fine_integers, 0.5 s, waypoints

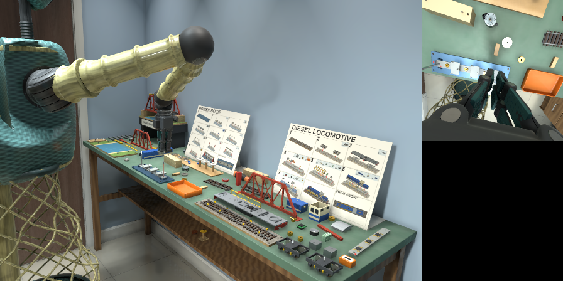R 538 -182 146, 0 -1 -100, -11 -99 1, 8. Base. Camera -259 -1472 529, 62 75 -22, 77 -64 3
53821,-18196,14623,31263,-1648,-10,759,0,0,0

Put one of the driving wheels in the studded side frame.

52846,-15780,6792,31399,-341,25,631,0,0,3
